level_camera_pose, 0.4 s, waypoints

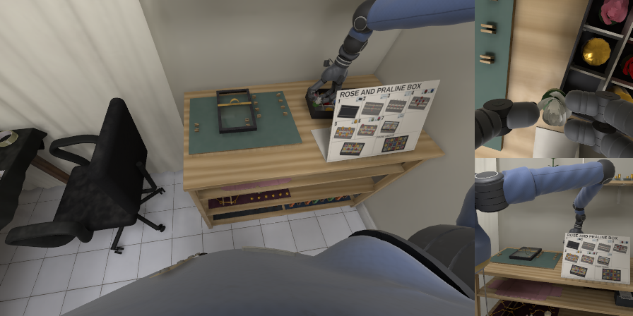R 385 614 729, -18 98 -4, 96 19 22, 23, tips 0 -25 159, 15 20 160, -15 21 160. Base. Head -6 57. Camera 717, 0 84 55, 100 0 0
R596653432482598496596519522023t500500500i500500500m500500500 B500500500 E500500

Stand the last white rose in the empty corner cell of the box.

R605656434482598495596519523009t500503498i500498498m500497499 E501500
